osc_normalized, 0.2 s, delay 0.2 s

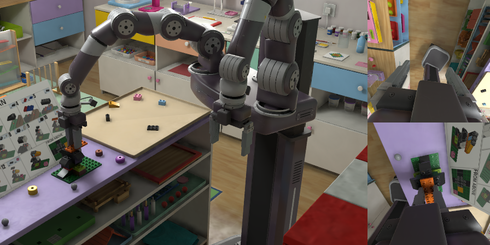R 543 -292 872, 0 0 -100, 35 -94 0, 24. L 300 282 1075, 0 0 -100, 30 -95 0, 94. Base. Camera 1082 1265 1777, -48 -75 -45, -85 53 1

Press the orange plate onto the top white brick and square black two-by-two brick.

[-0.001, 0.001, -0.005, 0.000, 0.000, 0.000, 0.72, 0.000, 0.000, 0.000, 0.000, 0.000, 0.000, -1.00, 0.000, 0.000, 0.000]
